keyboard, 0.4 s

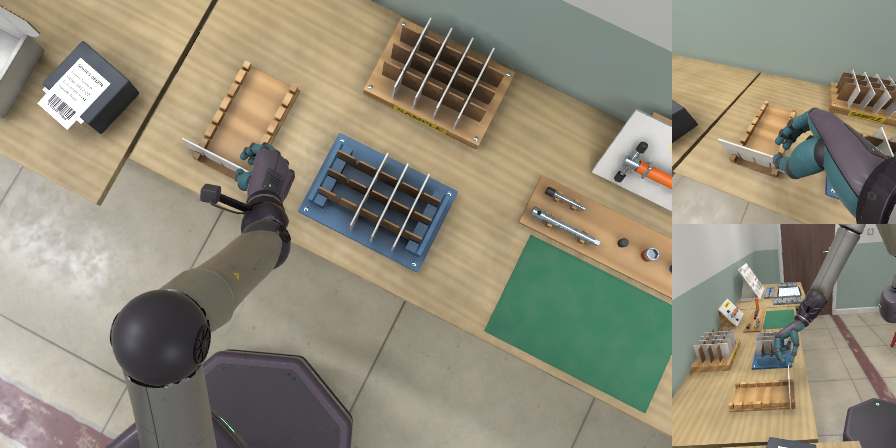R -173 1277 291, -47 85 26, 48 0 88, 14, tips 15 33 124, 24 62 126, 7 61 125, -10 40 66, -21 39 60. Camera 1389, -1 99 15, 100 1 0

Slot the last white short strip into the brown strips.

> f2 w1
